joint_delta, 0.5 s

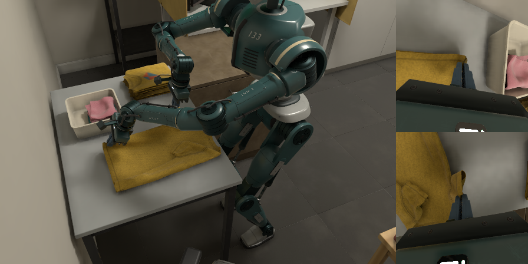R joints 65 31 -83 123 58 -100 88, 360 -91 92, 18 -8 -98, -1 -100 8, 3. L joints 73 5 -92 54 69 -46 50, 637 -41 52, 42 -33 -84, -15 -94 29, 4. Torso joints 393. Base. Camera 694 967 988, -28 -68 -68, -92 38 0

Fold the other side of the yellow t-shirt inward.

R600385439446572489585501 L473577565539612539351498 T498
